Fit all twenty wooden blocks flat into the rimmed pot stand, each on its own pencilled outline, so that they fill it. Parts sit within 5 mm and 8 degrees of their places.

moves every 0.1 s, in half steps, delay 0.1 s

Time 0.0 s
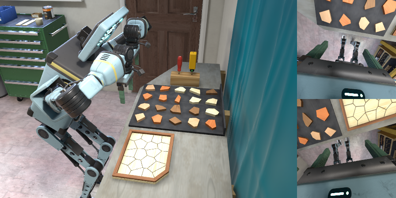C534 R468668500500600500476500403110e426631438 L471668575500600500476500403110e483630649

hold
R500496500e506506499 L500496500
R500486500e518516499 L500486500e509504494
R499472502e526516499 L498472499e514502491
R500462500e523504502 L500462500e510488490
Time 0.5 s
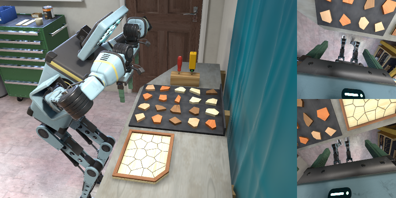C534 R467666501500600500476500403110e428633438 L471666575500600500476500403110e484630648

R500452500500500497500e521494505 L499452502500500497500e506478492
R500444500e517486507 L497446500e503470492
R497448500e513480509 L498448499e499466494
R499460502e507478508 L500458500e498468496
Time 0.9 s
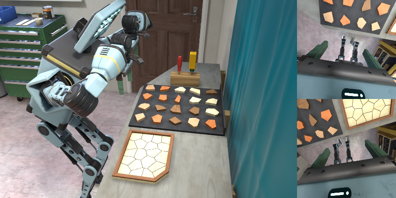C534 R467654501502600500475500403110e432632439 L471655575501600499476500403110e485626646

R500462500e505476506 L500462500e497470498
R500460500e504476505 L500462500e497470498
R500458500e502474507 L498460499e496466499
R500458500e498468506 L497460500e493464500
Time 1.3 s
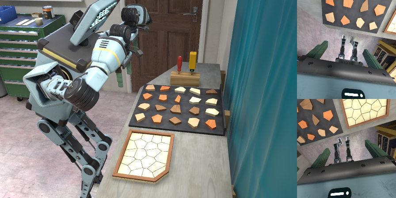C534 R467645501501600500475500403110e434626441 L471646575501600499476500403110e484619646

R499466502498500499500e495468504 L499466502e494468501
R499462502e492464504 L500460500e493466500
R500456500e486456505 L500456500498500499500e489460502
R500456500e484456505 L498456499e486460502
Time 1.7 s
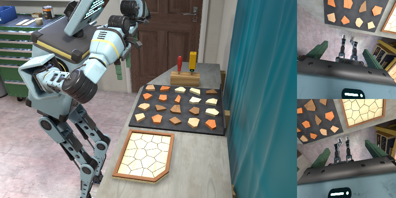C534 R467636501502600499475500403110e433619442 L470637575501600499476500403110e483611645

R500462500e482458507 L500462500e486466499
R503470500e480462507 L503470500502500501500e484470501
R503484500502500501500e484474505 L504484498e487482501
R506498499502500504500e492490504 L504498498500500503500e497502498
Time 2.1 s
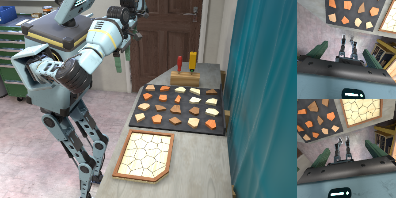C534 R467628501502600499475500403110e429609444 L470629575501600499476500403110e479603646

R504508498 L503506500e505516496
Le502504497
L500496500
hold
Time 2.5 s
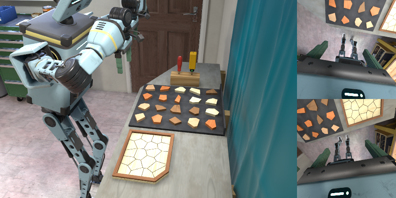C534 R468629500499600500475500403110e428609444 L471630575499600500476500403110e479604645

hold
R500492500
R500486500e496482502
R500474500e490466503
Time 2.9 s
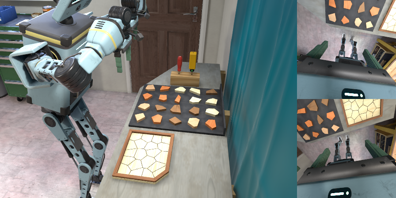C534 R468628500500600500475500403110e428607444 L471629575500600500476500403110e479604645

R499460502e488456506
R499450502e487450511
R500448500e486448512
R500458500e486456509
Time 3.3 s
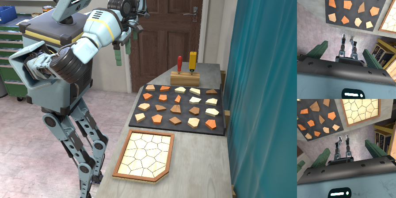C534 R468619501500600500475500403110e426599446 L471629575500600500476500403110e479603645

R500478500e491474506
R500488500e493486502
hold
hold
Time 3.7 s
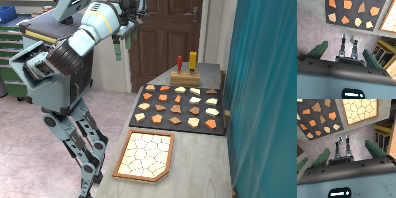C534 R468614501500600500475500403110e424593447 L471629575500600500476500403110e479604645

hold
hold
B502498496
B507493488
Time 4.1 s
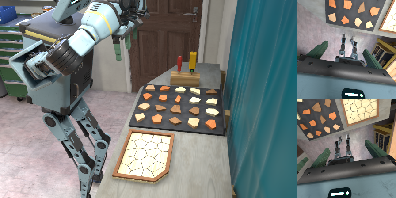C534 R468615500500600500475500403110e423593447 L471629575500600500476499403110e479603645

B513486478
B518479468
B522474459
B526470452
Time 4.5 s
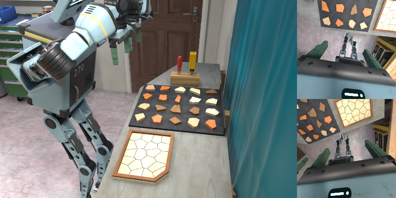C534 R467614486500600500468500405110e419592438 L476629560500600499469499405110e487603632

B529467447
B530465444
B529465445
B529466446
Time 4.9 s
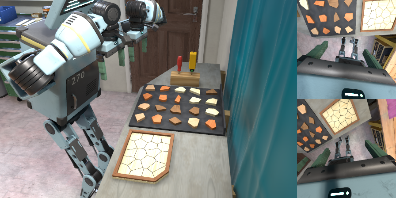C534 R461615455500600500453500412110e407592416 L482629526500600500453499411110e505603597

B527468450
B523472456
B519477463
B515484473
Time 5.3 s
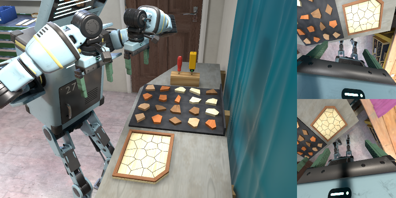C534 R451615427500600500440500420110e391593397 L482629495500600500441500419110e516603561

B510490483
R501498506
hold
hold
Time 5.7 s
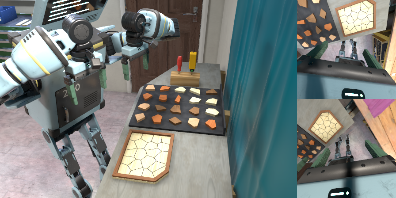C534 R447615420500600500437500423110e384593391 L482629486500600500438500422110e518603547

hold
hold
hold
hold
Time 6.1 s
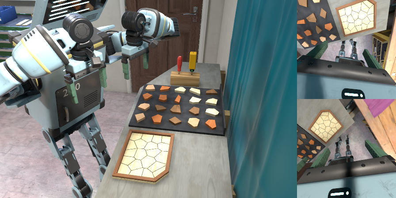C534 R447615420500600500437500422110e384593391 L482629487500600500438500422110e518603547

hold
L513510509500498500460e502496521
L530524520500498500460e505492548
L558544540500496500461e506492584
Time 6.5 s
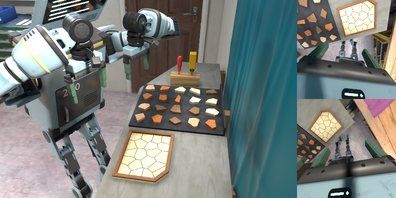C534 R447614421500600500437500422110e384592391 L484631488500600500438500421097e519603549

L582564558500492500500e506508606
L598574569500492500500e506536614
L604580574500492500500e502556608
L606582572500492500500e495562598
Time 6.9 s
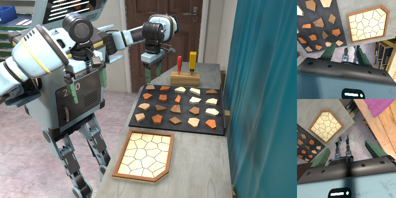C534 R447614421500600500437500422110e384592391 L505648503499600500443499418066e520609576

L604584574501490498500e487556592
L606582575500490497500e479546586
L606584575501492498500e478540571
L607584574501492498500e479538556
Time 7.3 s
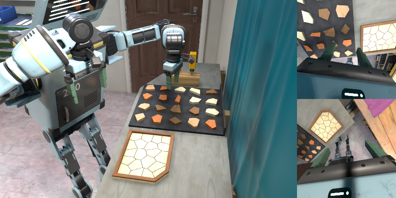C534 R447614421500600500437500422110e384593391 L525664518499600500448499414066e517618591

L607584574501492498500
L607586574501490498500
L606584572498490499500
L606582572498492499500
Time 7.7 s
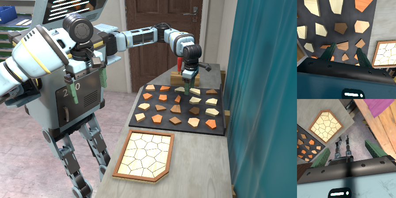C534 R447614421500600500437500422110e384592391 L548683535499600500454500411066e513626601

R500500500 L608582572501492498500
L607576571501492498500
L602566567500492497500e516516467
L591552559500492497500
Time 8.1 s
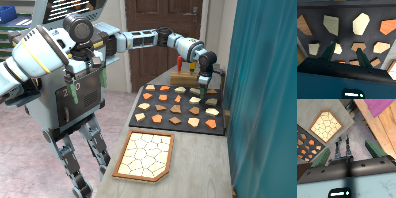C534 R447614421500600500437500422110e384592391 L571700551499600500460499408066e514631600

L574536544500494497500
L545520526500496497500
L523508509
hold
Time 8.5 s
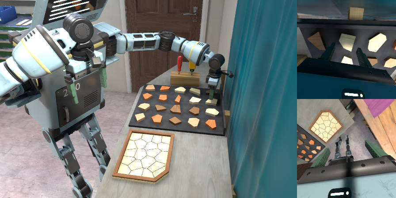C534 R447614421500600500437500422110e384592391 L584707561500600500464500407066e517635592

L502500497
hold
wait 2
L501518498500496500500
L502534497
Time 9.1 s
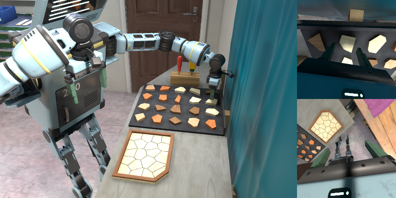C534 R447614421500600500437500422110e384592391 L585707561500600500464500407066e517635592

L502536497499498502500
L501526498
L500520500
L500514500
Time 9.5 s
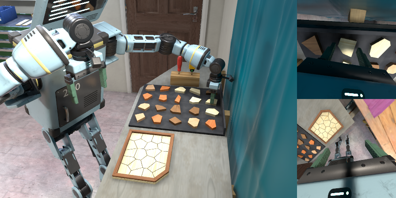C534 R447615421500600500437500422110e384593391 L585714560500600499466499406066e518638589

L498508499
hold
hold
L500500500500500500482
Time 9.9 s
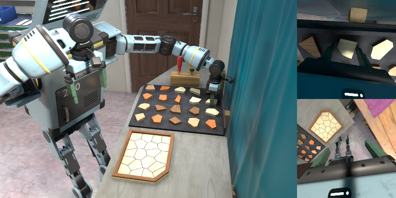C534 R447614421500600500437500422110e384592391 L585716560500600499466499406066e518639588

hold
hold
hold
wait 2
L500474500
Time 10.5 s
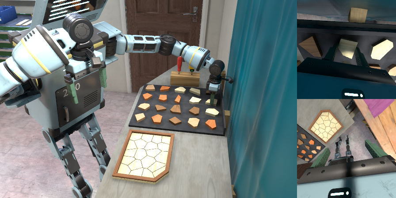C534 R447614421500600500437500422110e384592391 L585716560500600499466499406053e518639588

L500446497
L490440490500504500500
L475450474502510501500
L452472450502516501500e492478521
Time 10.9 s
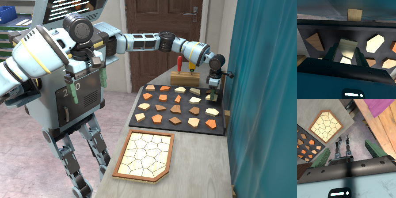C534 R447614421500600500437500422110e384592391 L584706559500600499463499407053e517635591

L433490426500524500500e495484516
L419498414500528500500e497494508
L411500408499530502500e501500498
L408500403499530502500e505500486
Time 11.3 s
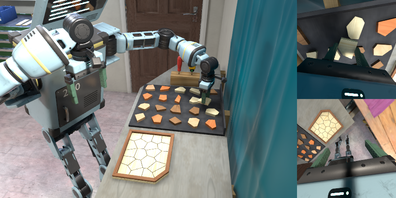C534 R447614421500600500437500422110e384593391 L568703542501600500447500415053e516632595

L408504403500530503500e511502475
L411498402499530502500e513502465
L408502403499532502500e516504455
L409498404500532500500
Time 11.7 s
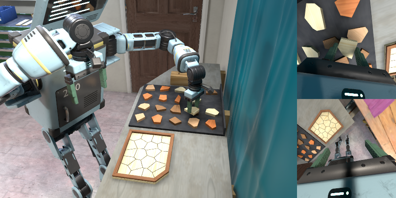C534 R447615421500600500437500422110e385593391 L548704520500600500429500430053e518633590

L408500405500530500500
L409500404499530502500
L409500404499530502500e511504417
L408500403500530500500e509502407
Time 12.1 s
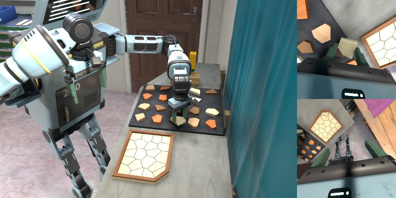C534 R447614421500600500437500422110e385593391 L526704496500600500413500451053e522634571

L408498403500530500500e503506401
L408500405499530502500e496510398
L409498404499530502500e488506395
L409500404500530500500e479506390
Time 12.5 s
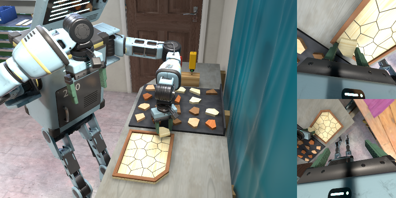C534 R447614421500600500437500422110e385593391 L508703477500600500405500470053e522635554

L408502403500530500500e470508389
L409500404500530500500e460506392
L407500404499530502500e452506393
L410498407497530500500e443506399
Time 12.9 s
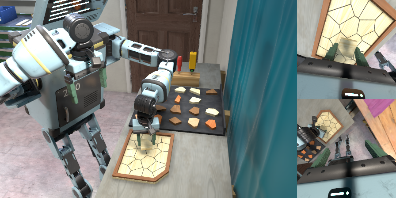C534 R447614421500600500437500422110e385593391 L488704456499600501400499493053e516637529

L411500408498530499500e435506403
L425500420498524499500e436504418
L437506437500520500500e443508436
L462510460497514500500e461508462
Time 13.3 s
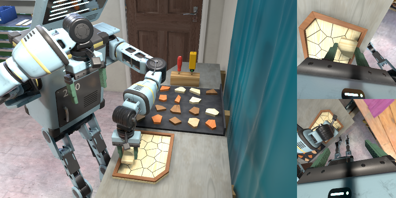C534 R447614421500600500437500422110e385593391 L470704437500600501401499513053e502638507

L481518481e480510483
L495516494
L500514500500500500500
L503508500
